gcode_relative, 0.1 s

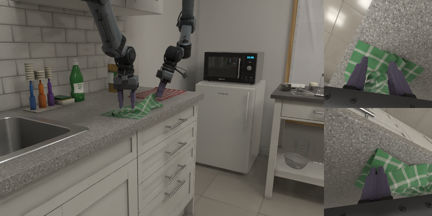R 114 -61 973, 28 19 -94, -55 83 0, 2. L 140 182 967, 5 -11 -99, 94 35 1, 40. Base. Camera -479 1092 1220, 43 -87 -24, -89 -45 1

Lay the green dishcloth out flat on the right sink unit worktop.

T1 G91 G1 X0.0 Y0.0 Z0.0 A0.0 B0.0 C0.0 S0.0
T2 G91 G1 X-7.0 Y1.3 Z2.3 A-0.3 B-0.3 C4.0 S40.1
